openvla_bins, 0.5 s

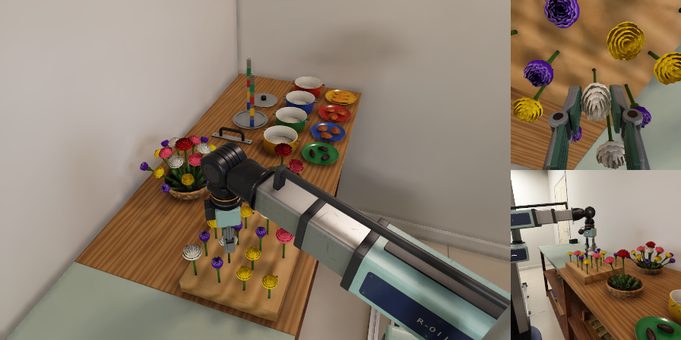R -63 166 878, -1 78 63, 19 62 -76, 29. Camera 773, 1 -77 -64

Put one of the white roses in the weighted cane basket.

129 128 128 129 128 128 61
